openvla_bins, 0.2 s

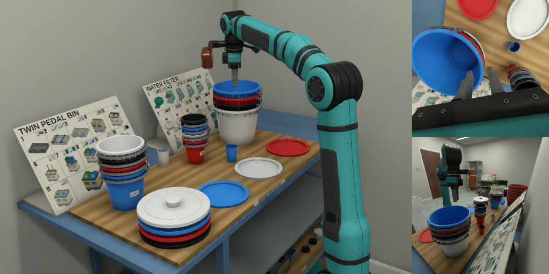R 111 -211 1674, 5 88 47, -7 47 -88, 30. Camera 722, -4 -93 -37

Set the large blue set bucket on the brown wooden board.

129 127 129 128 128 128 69
